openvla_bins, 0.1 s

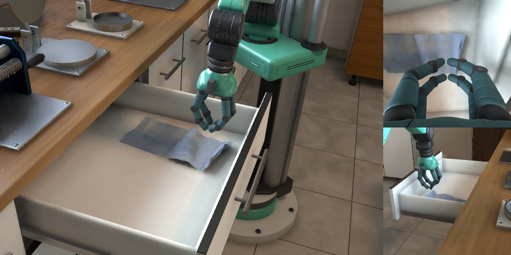R 50 -8 1128, -11 87 47, 89 30 -33, 3, tips 18 -11 144, 18 8 143, -18 9 143, -18 -9 143. Camera 1433, 5 -83 -55

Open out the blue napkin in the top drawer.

130 128 134 125 127 127 0 128 120 132 128 138 134 128 138 133 128 117 133
